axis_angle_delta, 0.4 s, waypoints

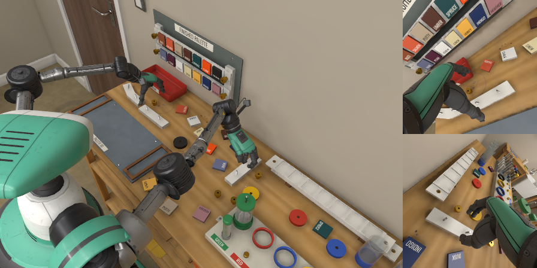R 653 -123 85, -1 1 -100, 1 -100 -1, 52, tips 15 13 124, 23 80 126, 6 80 125, -10 40 66, -22 39 60. L 585 356 127, -1 0 -100, -100 -5 1, 96, tips 15 12 123, 23 -106 124, 6 -106 125, -10 -40 66, -21 -39 60. Base. Camera 28 -589 1042, 45 51 -73, 74 -67 -1

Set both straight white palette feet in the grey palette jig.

right position: 0.0 -0.1 0.2; gripper: 5.2; thumb: 0.0 0.0 0.0; index: 0.0 0.0 0.0; middle: 0.0 0.0 0.0; ring: 0.0 0.0 0.0; little: 0.1 0.0 0.0
left position: 0.0 -0.1 0.2; thumb: 0.0 0.0 0.0; index: -0.1 0.0 0.0; middle: 0.0 0.0 0.0; ring: 0.0 0.0 0.0; little: 0.1 0.1 0.0
base: 0.0 0.0 0.0
